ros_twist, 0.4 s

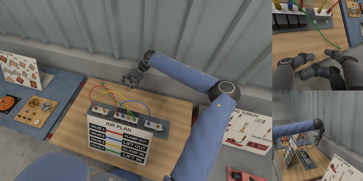R 782 147 169, -20 46 -86, 27 87 41, 0, tips 0 -20 169, 15 31 178, -15 -25 119. Base. Camera 195 -134 1063, 52 19 -84, 33 -94 -1

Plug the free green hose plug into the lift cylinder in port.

twist: {linear: {x: 0.084, y: 0.262, z: -0.013}, angular: {x: 0.08, y: -0.86, z: 0.47}}
gripper: {position: 0.001}
thumb: {thumb_x: 0.000, thumb_y: 0.000, thumb_z: 0.000}
index: {index_x: 0.000, index_y: 0.000, index_z: 0.000}
middle: {middle_x: 0.000, middle_y: 0.000, middle_z: 0.000}
cmd_vel: {linear: {x: 0.000, y: 0.000}, angular: {z: 0.000}}
